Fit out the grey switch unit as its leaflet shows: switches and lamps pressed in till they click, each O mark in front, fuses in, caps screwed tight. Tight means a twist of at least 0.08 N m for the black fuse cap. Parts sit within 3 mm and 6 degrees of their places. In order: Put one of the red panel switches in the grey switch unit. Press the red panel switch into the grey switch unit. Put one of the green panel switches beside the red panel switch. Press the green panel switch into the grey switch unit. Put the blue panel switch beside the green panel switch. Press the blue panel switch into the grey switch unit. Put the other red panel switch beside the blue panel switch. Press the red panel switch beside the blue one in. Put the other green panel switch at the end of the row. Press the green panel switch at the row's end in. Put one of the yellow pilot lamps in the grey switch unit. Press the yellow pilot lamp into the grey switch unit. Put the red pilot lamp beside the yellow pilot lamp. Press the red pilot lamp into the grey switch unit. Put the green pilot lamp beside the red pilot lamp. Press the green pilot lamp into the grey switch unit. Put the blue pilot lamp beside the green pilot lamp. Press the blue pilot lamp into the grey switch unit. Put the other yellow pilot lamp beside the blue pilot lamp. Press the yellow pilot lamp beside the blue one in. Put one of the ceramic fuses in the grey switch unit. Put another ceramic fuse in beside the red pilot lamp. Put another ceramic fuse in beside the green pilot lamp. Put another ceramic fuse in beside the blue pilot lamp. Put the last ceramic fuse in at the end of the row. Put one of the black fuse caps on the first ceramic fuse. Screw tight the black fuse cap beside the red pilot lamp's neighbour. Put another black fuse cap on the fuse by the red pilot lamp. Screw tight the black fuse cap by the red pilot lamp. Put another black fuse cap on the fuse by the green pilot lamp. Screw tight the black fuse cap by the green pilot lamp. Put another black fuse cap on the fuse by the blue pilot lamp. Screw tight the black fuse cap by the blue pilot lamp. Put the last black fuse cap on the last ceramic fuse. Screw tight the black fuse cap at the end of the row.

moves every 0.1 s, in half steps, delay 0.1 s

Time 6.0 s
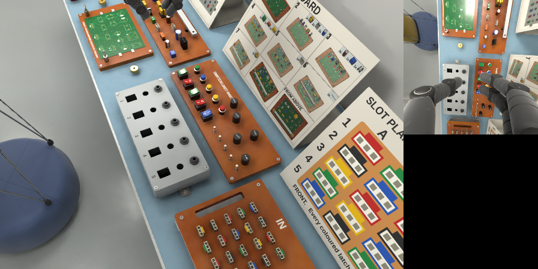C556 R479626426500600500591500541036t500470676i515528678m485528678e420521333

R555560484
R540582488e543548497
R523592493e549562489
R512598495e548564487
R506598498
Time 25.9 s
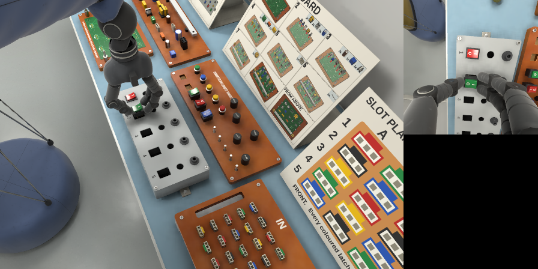C556 R462675392500600497591501542027t500475677i515524678m485525678e419548302

R496510498
R497504500
R499500501
hold
hold
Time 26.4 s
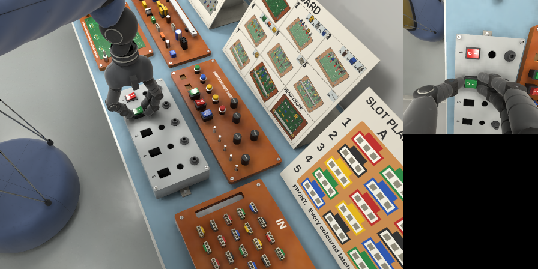C556 R462677392500600497591501542027t500475677i515524678m485524678e420549302

hold
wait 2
Rt500502499i500498500m500498499
Rt500501500i500499500m500499500
Rt500499500i500502500m500502500
Rt500497500i500503500m500503500
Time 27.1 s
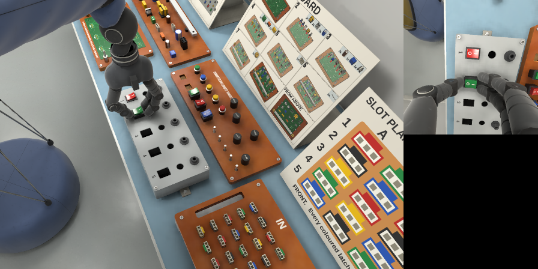C556 R462677392500600497591501542028t500474677i515524678m485525678e420549302

Rt500496500i500505500m500505500
Rt500496500
Ri500503500
Ri500502500
R497492500
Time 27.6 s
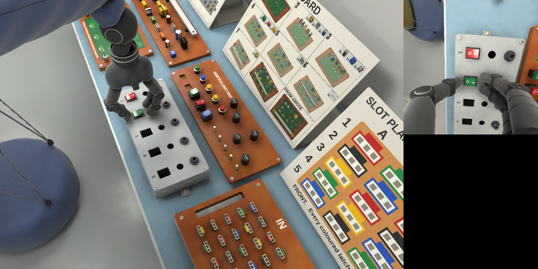C556 R462677392500600497591501542038t500469677i515529678m485530678e420549302

R499480501501500499500
R507474505504500499500
R519480510
R528492513503500500500
R528504513
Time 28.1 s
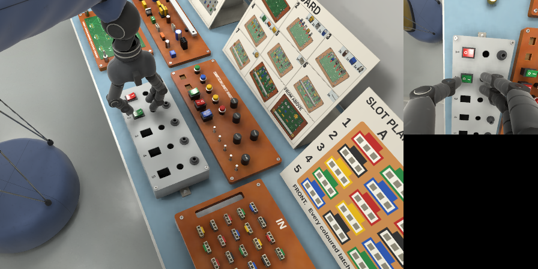C556 R465673393500600500591500542038t500469677i515530678m485530678e419549301

R518510508
R507512505
R499512501
R497516500
R499518501
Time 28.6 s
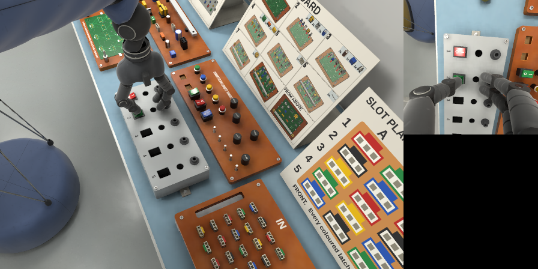C556 R468676394500600500591501542038t500470676i515530678m485530678e422548304

hold
hold
Rt500499501
Rt500499501
hold
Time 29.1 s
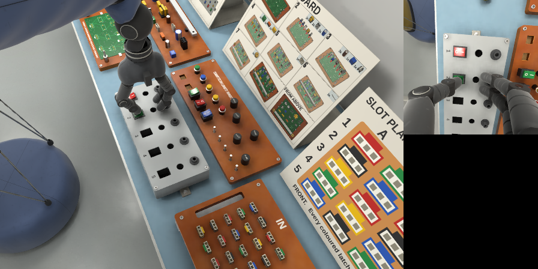C556 R469676394498600499591502542038t500469676i515530678m485530678e423548306

Rt500499502
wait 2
R496502501t500500501i500498500m500498500
R500488500t500503500i500496499m500496499
R521472500i500496499m500496499
R548458500t500501500i500501500m500501500
R578466501i500502500m500502500
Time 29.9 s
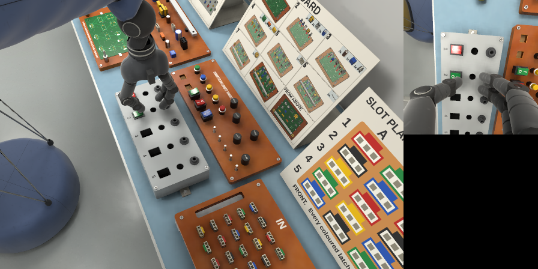C556 R473673394500600500591500542033t500471676i515527677m485527678e422547305

R599484500
R609494500500502500500t500499500
R605498498
R591506497500502497500
R571512499
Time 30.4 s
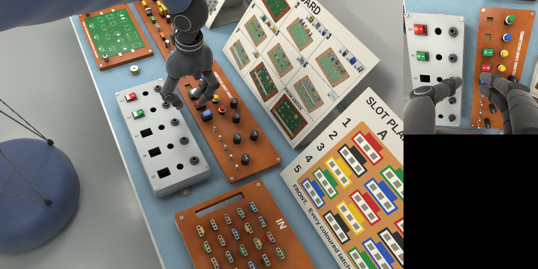C556 R501671394499600500591501541036t500470677i515529678m485529678e430544319

R543518500
R517520501
R503516500
R497510500
R497504500
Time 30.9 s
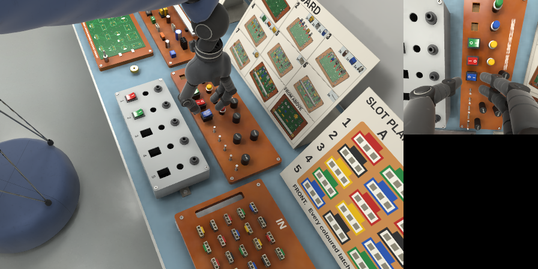C556 R508676394499600500591500541037t500470677i515529678m485529678e433546323

R497502500
hold
hold
hold
R499498499507500502500
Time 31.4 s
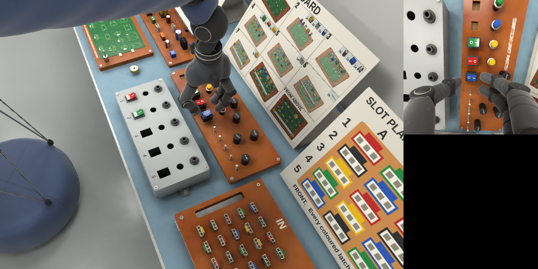C556 R508677394500600500591500541037t500470677i515529678m485529678e434546323

R500498494514500507500
R502498493518500508500
R500498494519500507500
R500502494518500505500
R500506497517500507500
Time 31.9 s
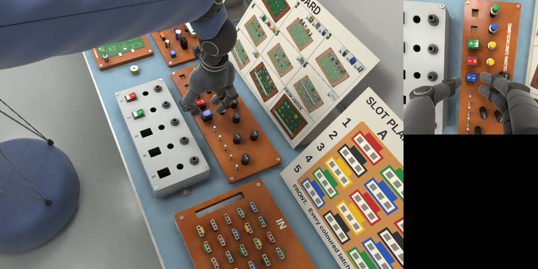C556 R508677393494599513591500541037t500470677i515529678m485529678e432552315

R499512501
R497516503
R494518505
R494518505
R496516504
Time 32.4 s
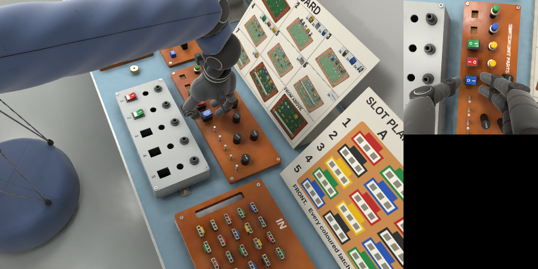C556 R508682393492598519591500541037t500470677i515529678m485529678e432557311

R498514504
R497508503
R497504503
Ri500500501
hold
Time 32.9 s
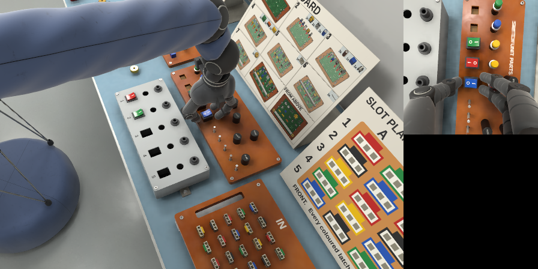C556 R508685394492598519591500541036t500470677i515528678m485529678e434558311

Rt500504500i500497500m500497500
Rt500505500i500495500m500496500
Rt500505500i500495500
Rt500505500i500495500m500496500
Rt500499500i500501500m500496500
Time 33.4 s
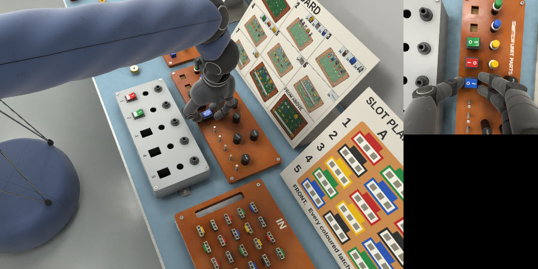C556 R508685394492598519591500541029t500474677i515525678m485526678e434559311

Rt500501500i500499500m500501501
Rt500504499i500496499m500499500
Rt500506498
Rm500498499
Ri500496499
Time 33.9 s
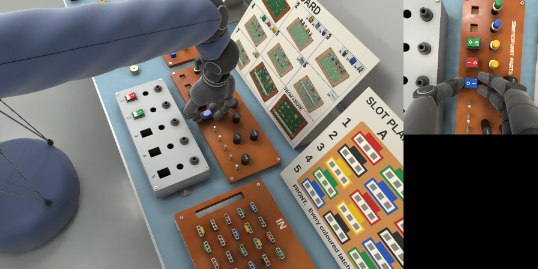C556 R508685394492598519591500541027t500475676i515524678m485525678e434558311

Rm500497499
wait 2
R496484501
R496468501
R492442499499500499500
R480426496495500497500
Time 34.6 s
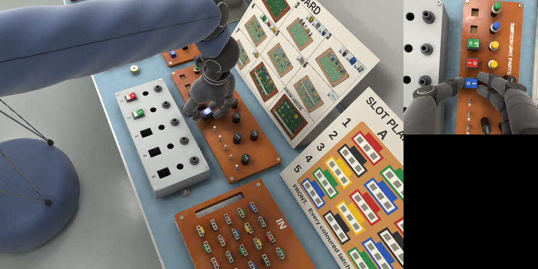C556 R508682394492598519591500541027t500475676i515524678m485525678e433557311

R454428484490500495500
R427444471489500496500
R406470460490500498500
R399488458490500498500
R396500458490500498500
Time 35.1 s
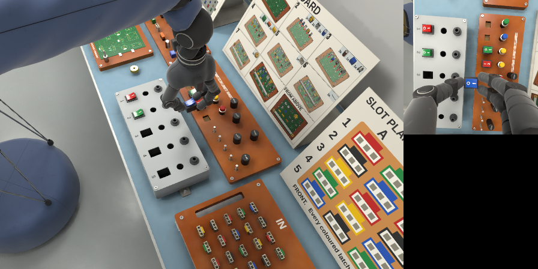C556 R492667387497599512591498541027t500475676i515524678m485525678e419553298

R399502461489500499500
R411504466489500499500e462498466
R428508473489500499500e465464491
R453514483490500498500e479452513
R475518493492500499500e497462524
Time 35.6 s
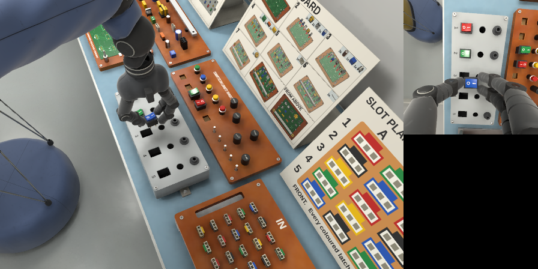C556 R471669378500600504591499541027t500475676i515524678m485525678e409552289

R490516498494500500500e507484517
R496512498
R497504500
R497500500
hold
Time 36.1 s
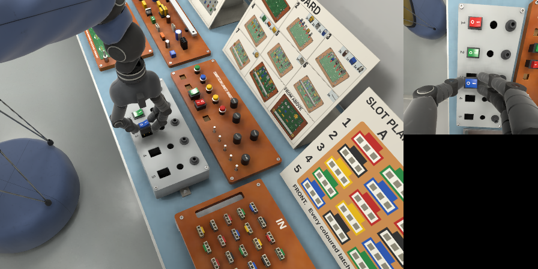C556 R468673376500600500591500541027t500475676i515524678m485525678e409547292

R497498503
hold
hold
hold
R499500499517504507500
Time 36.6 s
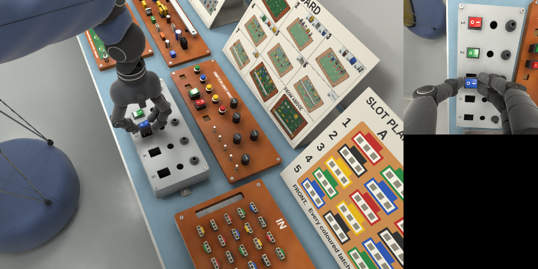C556 R468673376500600500591500541027t500475676i515524678m485525678e409547292

R501504499532508515500
R502510496526508512500
R500512500
R497508505
R497506505
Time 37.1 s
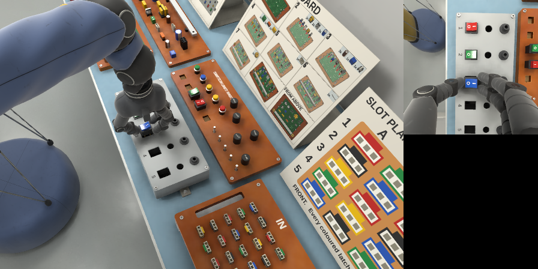C556 R469676376493598516593500536027t500475676i515524678m485525678e406561281

R497504500
R497502497501500499500
hold
hold
hold
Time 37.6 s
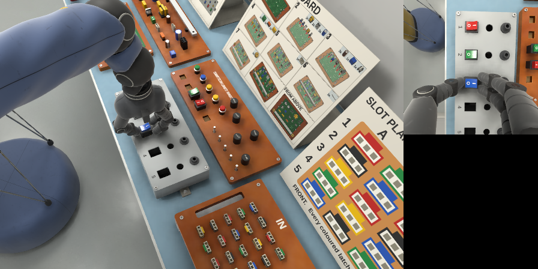C556 R468677376494598516593500536027t500475676i515524678m485525677e406562281

R497492503
R497486503
R497484500
R497488500t500503500m500498500
R499492501
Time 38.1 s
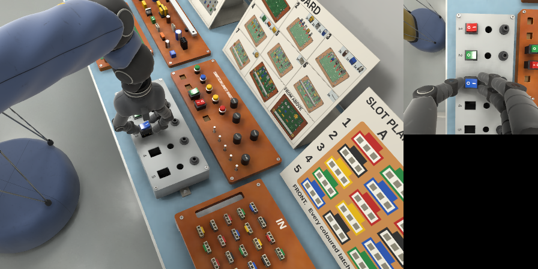C556 R468675376494598516593500536027t500475676i515524678m485525678e405561281

R499494501
hold
hold
hold
R499498499504498504500
R499500496509498508500
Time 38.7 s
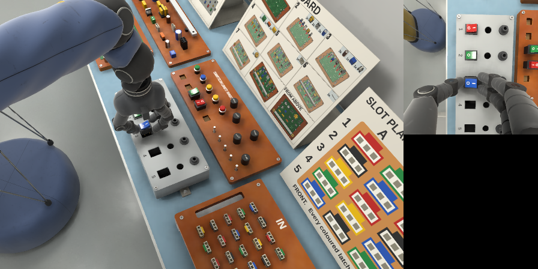C556 R468674376494598516593500537027t500475677i515524678m485525678e405561281

R499504496508500506500
R499504499504500502500
R499502501
R497500503500500500500
R497500503
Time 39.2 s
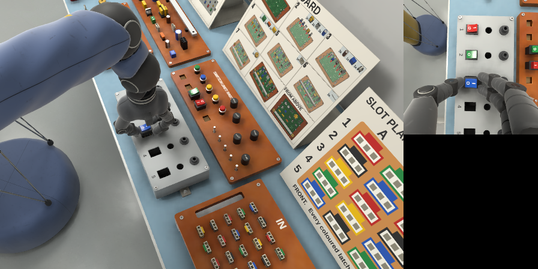C556 R469676376490597521593502537027t500475677i515524678m485525678e405565279

hold
hold
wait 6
Rt500502500i500498500m500499500
Rt500501500i500499500m500499500
Rt500498500i500502500m500502500
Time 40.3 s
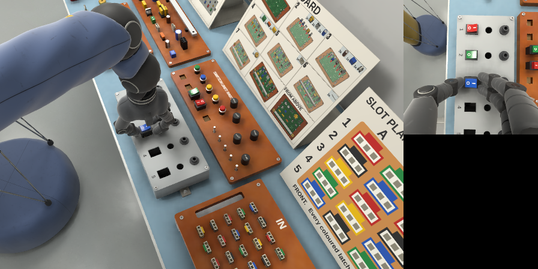C556 R469676376490597521593502537028t500474677i515524679m485525678e405565279

Rt500497500i500503500m500503500
Rt500496500i500504500m500505500
Rt500495500i500504500
Rt500497499m500502500
hold
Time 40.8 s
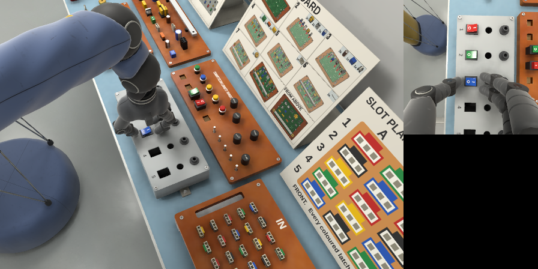C556 R469676376490597521593502537038t500469678i515529679m485529678e405565279

hold
hold
R497492503495500497500
R498484504482500492500
R507480507472500487500
R519482515471500485500
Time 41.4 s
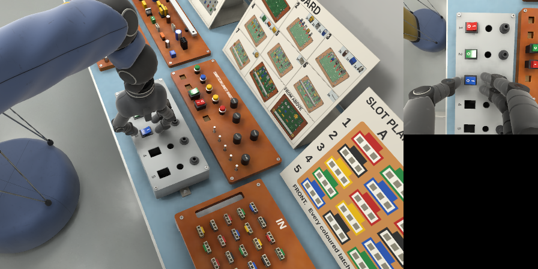C556 R470674376495599510593501537039t500469677i515530679m485529678e408555286

R524492519477500489500
R525504516
R518512508
R507512502
R500512500
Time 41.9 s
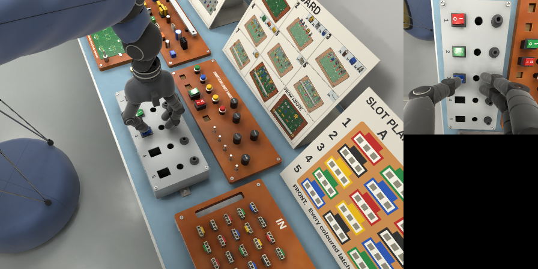C556 R475676379499600500593501537039t500469677i515530679m485529678e415547298

R499514501t500501500
R499516501
hold
R499514501t500501501
hold
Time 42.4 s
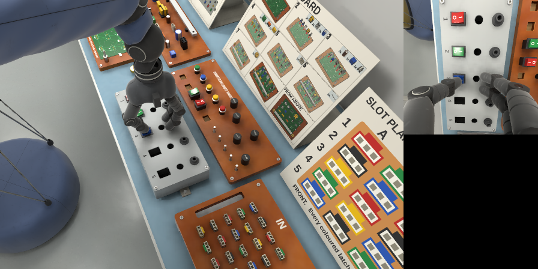C556 R475676379498600499593502537039t500469676i515530679m485529678e416546299

Rt500501502
hold
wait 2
R496502501t500501501i500498500m500499500
R498488504t500502501i500499500
R516472518t500502500i500499499
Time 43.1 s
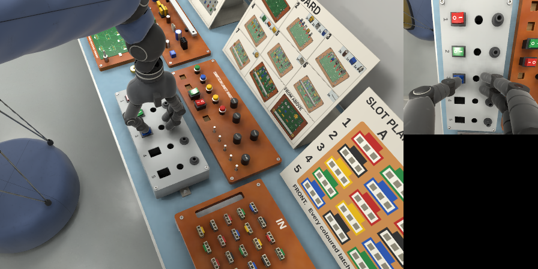C556 R475676379498600499593502537038t500469677i515529679m485529678e416546299

R535458536502498496500
R555466556t500500499
R571482568500498497500
R578494570501496499500
R578498567501496499500
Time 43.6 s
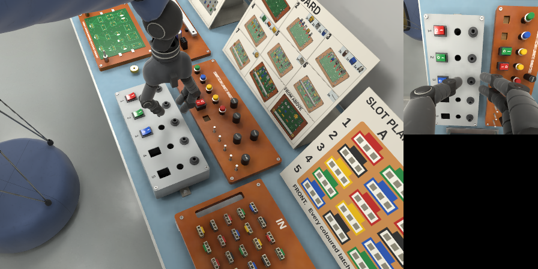C556 R487670390500600499592501538036t500470677i515528678m485529678e422540312

R566506557
R550514547
R527518527
R511520512
R501516501500498497500
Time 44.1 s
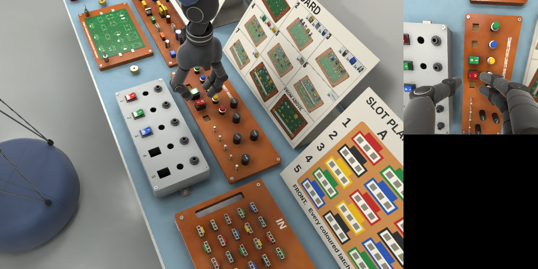C556 R503673404499600499592501540036t500470676i515529678m485529678e433539330

R497510500
R497504500
R499502501
hold
hold
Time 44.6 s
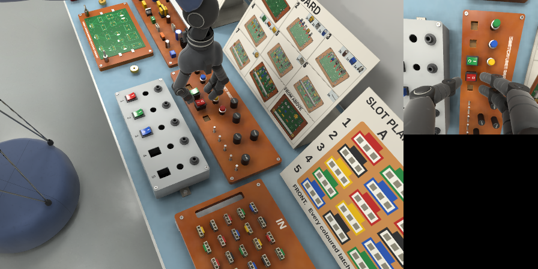C556 R503677404500600499591500541036t500470676i515529678m485529678e435540331

hold
R501496489
R506496479
R507496475503500500500
R509498476
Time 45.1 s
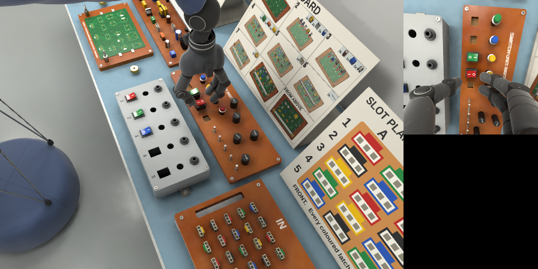C556 R504677401500600500591500541036t500470676i515529678m485529678e434541330

R507498481
R504496489
R500496494
R497496497
hold
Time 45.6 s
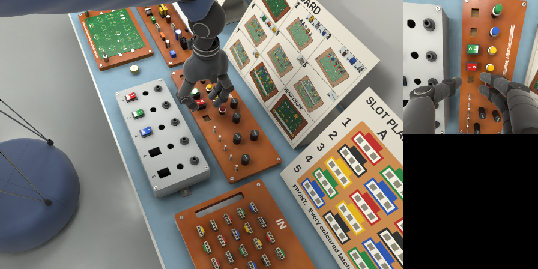C556 R506677397500600501591500541036t500470676i515529678m485529678e433542327

R497496500
hold
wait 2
R494496508
R492496515
R489498521
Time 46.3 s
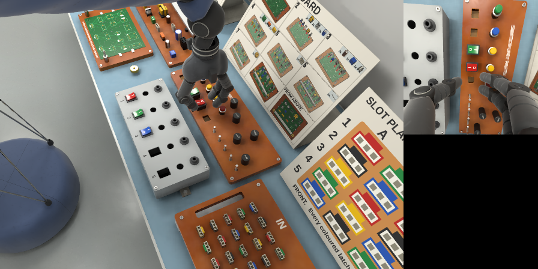C556 R506677398500600501591500541036t500470676i515529678m485529678e433542327

R487500525499502499500
R487504525
R489510521
R491518514
R495522507
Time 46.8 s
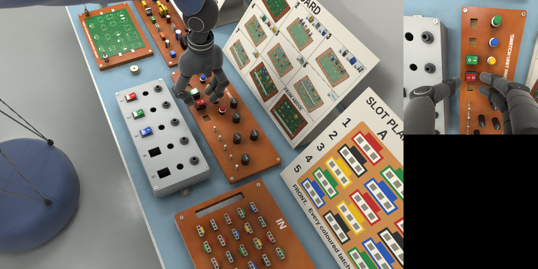C556 R504679404501600500592500540036t500470676i515529678m485529678e435542330

R497520503
R497516500
R497510500500500500500
R497504500
R497500503
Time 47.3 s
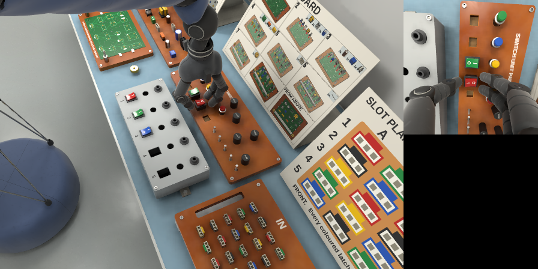C556 R503684404500600500592500540036t500470676i515529678m485529678e437544331

Rt500504500i500497500m500496500
Rt500505500i500496500m500495500
R497496500i500496500m500495500
Rt500505500i500496500m500495500
Rt500499500i500496500m500499500
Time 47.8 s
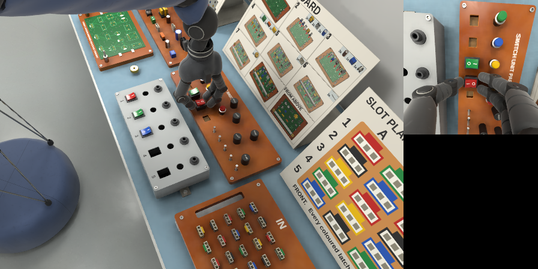C556 R503684404500600500592500540029t500474677i515525678m485525678e437544331

Rt500501499i500499500m500499499
Rt500504498i500498499m500496498
Ri500499499m500497499
Rt500505499
hold
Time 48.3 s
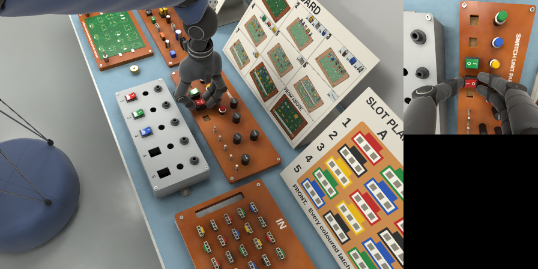C556 R503684404500600500592500540028t500474676i515524678m485524678e437544331

hold
R497484500
R497468500500498500500
R495446497500486500500
R491432492500472500500
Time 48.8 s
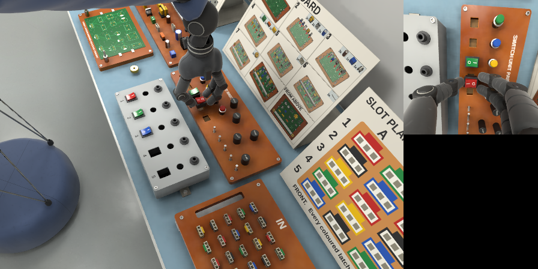C556 R503679404500600500590500544027t500475676i515525678m485524678e435541330

R483436483500444500500e468458497
R478452472500420500500
R474470464500408500500
R470482460500406500500
R469490458499406499500
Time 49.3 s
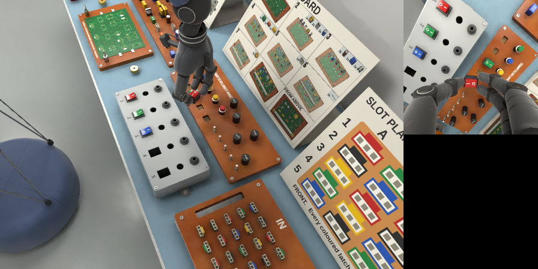C556 R498668397500600501548499588027t500475676i515525678m485524678e427532327

R469492458497406500500
R470494460499406501500
R469496458500406500500e469474492
R469496458500406500500e466474492
R467496457499406499500e469476492
